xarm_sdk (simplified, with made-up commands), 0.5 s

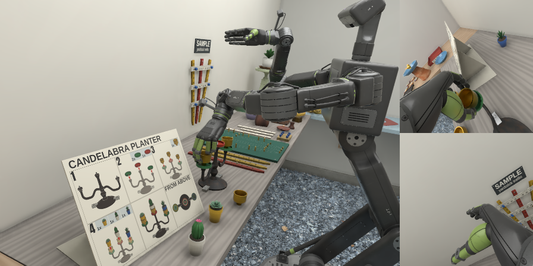R 506 -122 569, 62 75 -23, 78 -61 13, 96, tips 15 -12 123, 21 106 124, 4 106 125, -13 107 122, -28 104 102. L 507 277 152, -1 1 -100, -35 -94 -1, 50, tips 15 -14 124, 24 -78 125, 6 -79 125, -10 -40 66, -21 -40 59. Base. Camera 296 1258 545, 22 -93 -29, -96 -26 9
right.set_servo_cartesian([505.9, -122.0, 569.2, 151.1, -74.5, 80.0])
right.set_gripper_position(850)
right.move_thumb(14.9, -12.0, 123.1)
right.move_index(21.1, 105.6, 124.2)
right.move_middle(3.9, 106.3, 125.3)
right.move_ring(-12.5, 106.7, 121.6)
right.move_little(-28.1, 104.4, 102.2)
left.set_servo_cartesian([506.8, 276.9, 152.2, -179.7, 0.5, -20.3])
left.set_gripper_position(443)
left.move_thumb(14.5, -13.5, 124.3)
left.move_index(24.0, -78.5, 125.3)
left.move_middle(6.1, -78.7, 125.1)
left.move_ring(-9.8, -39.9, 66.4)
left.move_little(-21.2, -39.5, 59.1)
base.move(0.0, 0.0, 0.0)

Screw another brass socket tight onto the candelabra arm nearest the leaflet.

right.set_servo_cartesian([505.0, -121.6, 569.6, 150.8, -74.4, 80.3])
left.set_servo_cartesian([505.6, 276.2, 152.2, -179.8, 0.5, -11.3])
left.set_gripper_position(369)
left.move_thumb(14.5, -12.5, 124.3)
left.move_index(24.0, -68.5, 125.3)
left.move_middle(6.1, -68.6, 125.1)
left.move_ring(-9.8, -40.7, 66.3)
left.move_little(-21.8, -39.6, 58.6)
base.move(0.1, 0.0, 0.0)
